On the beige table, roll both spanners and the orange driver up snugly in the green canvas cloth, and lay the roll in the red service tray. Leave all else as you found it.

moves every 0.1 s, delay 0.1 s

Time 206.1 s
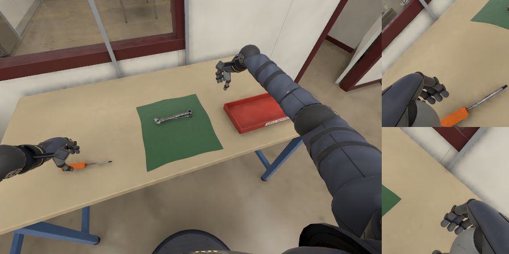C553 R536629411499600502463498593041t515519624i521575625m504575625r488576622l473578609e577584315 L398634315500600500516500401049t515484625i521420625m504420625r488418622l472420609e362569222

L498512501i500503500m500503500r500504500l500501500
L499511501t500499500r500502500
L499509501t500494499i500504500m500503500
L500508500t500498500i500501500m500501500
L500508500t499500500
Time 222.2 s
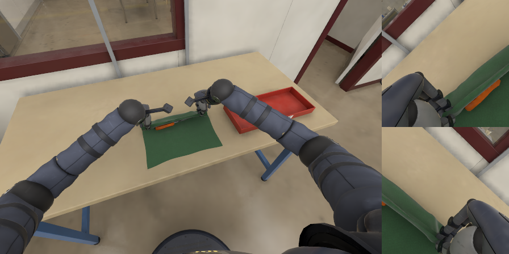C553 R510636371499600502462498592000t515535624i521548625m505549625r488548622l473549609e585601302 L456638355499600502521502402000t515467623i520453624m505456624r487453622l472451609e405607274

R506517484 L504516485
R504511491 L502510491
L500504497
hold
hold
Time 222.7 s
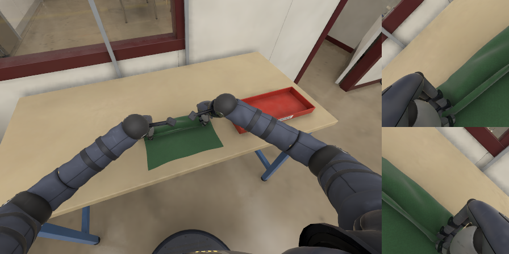C553 R512642364499600502462498592000t515535624i521548625m505549625r488548622l473549609e589604297 L458644348499600502522502402000t515467623i520453624m505456624r487453622l472451609e404610269

Rt502518494i499490496m500495498 Lm500502499l500500501
Rt501509497i500499499m499503500r499507501l498507501 Lt501494498i501500500m499493501r499493501l498493502
Rt500493500i501516502m499512500r499521502l497519502 Lt500508501i501480503m499480502r499479502l498480502
Rt500482500i500526501m500525501r499531501l499526500 Lt500517502i501472502m500471503r499469501l500473500
Rt500478500i500527500m500521500r500521499 Lt499519502i499473501m500471501r500480499
Rt500485500i500517499m500514500r501509498 Li499478498m501481499r502491498
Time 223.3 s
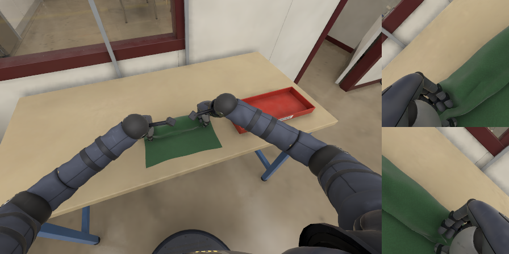C553 R512643365500600502462498593025t515525624i521566627m504566626r486572624l471570611e589604297 L458644348499600502522502402027t515476624i521435627m504434626r486429624l471429611e404610270

Ri500508499m500508499r501504498l502508499 Li499483497m500487498r501496498l501494499
Li500487497m500492498l501496499
Li500498500m500498500
Rl500501500 Li501503501m500502501
Lt500497500i501502502m500498501r500501500l500501500
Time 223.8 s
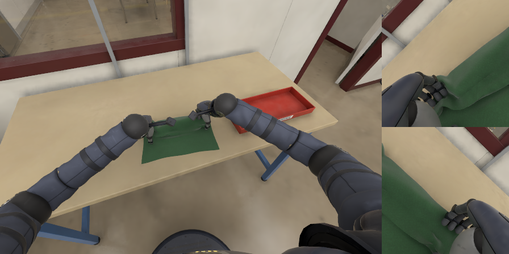C553 R512642365500600502462498593048t515515624i521578625m504578625r487579621l473581609e589604297 L458644348499600501522501402051t515484624i521417624m504419625r487422621l473419609e404610270

R500499500 Lt501491499i500504501m500499500
L501500500t501485498i500506500m500501500
Lt501483497i500508500m500503500
R500497500 L501497501t501490498m500504500r500502500l500502500
R500486500 L500485500t500498500m500503500r500504500l500504500
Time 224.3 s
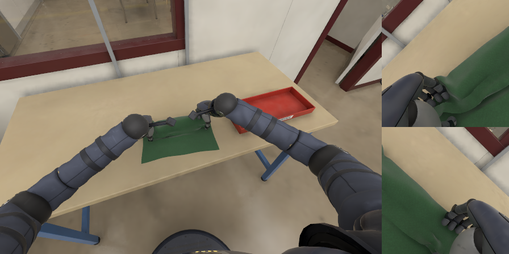C553 R512642365500600502462498592048t515515624i521578625m504578625r487579621l473581609e589603297 L458644348499600501521501402031t516469622i521425625m504420625r487423621l472420609e404610269

R501475496 L501474496501500500500t499517502i500496500m500501500r500498500l500498500
R507476480503500501500 L507475480503500501500i500496500l500497500
R513483463505500502500 L514483462505500502500e495504491
R518492451506500502500 L518492450506499502500e497509485
R518498449507499502500 L519498448506499502500e500513482
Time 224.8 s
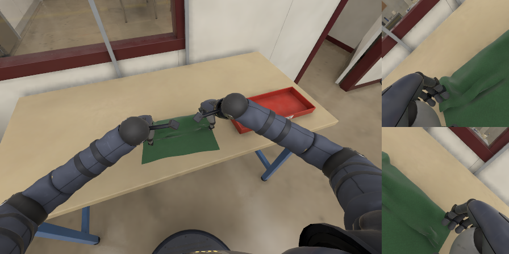C553 R517632352498600508462491592048t515515624i521578625m504578625r487579621l472581609e599602291 L463634335497600508522509403047t515484624i521422625m504422625r487421621l472419609e402611267

R515501456506499502500 L516502455505500502500e503513484
R511502466504499502500 L512502465504500502500e504510488
R506501481 L507502481e503506494
R502501493500500500500 L503501494501500500500
hold
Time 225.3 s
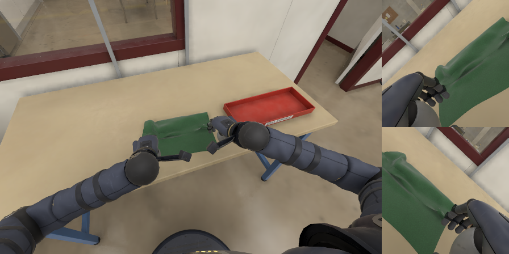C553 R522632337495599515461484591048t515515624i521578625m504578625r487579621l473581609e609601281 L468634320495599515522516404047t515484624i521422625m504422625r487421621l472419609e403615262

hold
R493506502494503498500 L493505509495505499500
R486512502490506497500 L487510519490510498500
R483516503489506497500 L482514525489512497500
R485518502491505497500 L484516523490511497500
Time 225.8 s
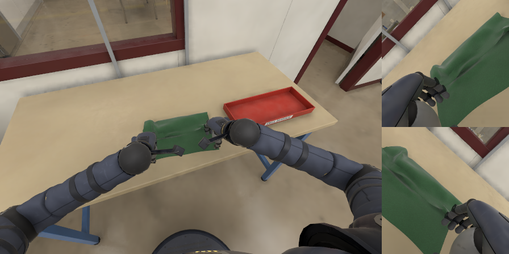C553 R518636337498600506466494594048t515515624i521578625m504578625r487579621l472581609e604604284 L464637325498600506513507401047t515484624i521422625m504422625r487421621l472419609e400613262

R492518501495503498500 L490518513494507498500
R498516499 L497518504
R501510499 L500513499
hold
hold
